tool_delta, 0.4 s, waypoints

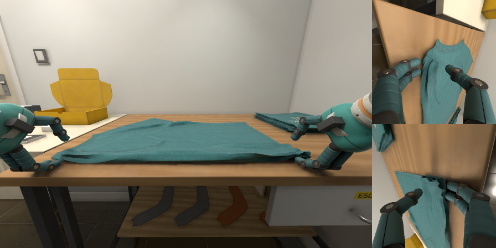R 295 146 311, 0 70 71, -6 71 -70, 46, tips 0 -32 146, 12 33 147, -12 30 147. L -324 146 304, -1 71 71, 1 -71 71, 49, tips 0 32 146, 12 -34 146, -12 -34 146. Base. Head 0 15. Camera 183, 0 26 97, 100 0 0

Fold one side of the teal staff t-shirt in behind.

R500502502501500500504t500500500i500505501m500499500 L499499502500500500499t500500500i500501501m500500501 B500500500
